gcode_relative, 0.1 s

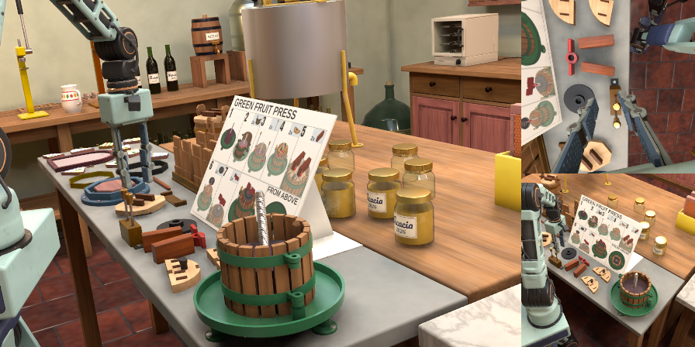R 223 375 162, 0 -1 -100, -80 -60 0, 39. Base. Camera 426 -911 493, 5 96 -27, 99 -8 -9

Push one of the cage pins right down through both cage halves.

G91 G1 X-12.5 Y14.8 Z-2.5 A-0.1 B0.1 C0.6 S38.9
